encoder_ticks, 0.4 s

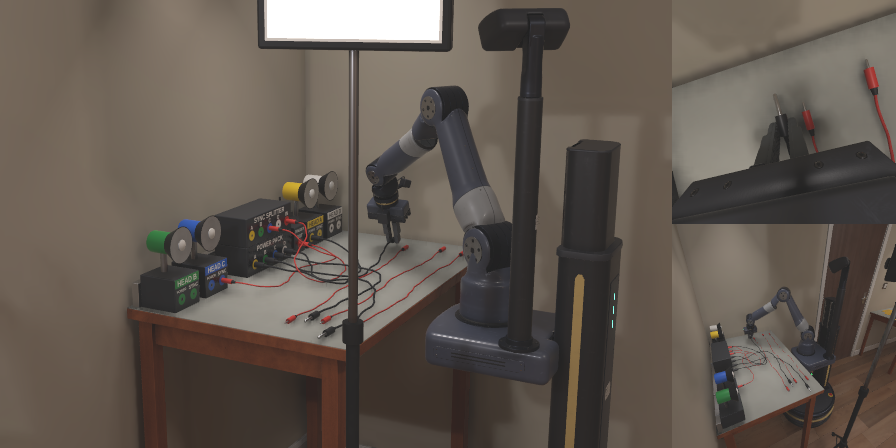R joints 31 38 85 -25 49 74, 460 -324 833, 0 -37 -93, -100 -1 0, 14. Torso joints 382. Base. Camera -654 2156 1563, 45 -86 -25, -89 -46 0
2403,2475,3011,1765,2603,2885,14,382,0,0,2048

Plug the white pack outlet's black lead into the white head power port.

2423,2429,2997,1845,2580,2588,0,382,0,0,2048
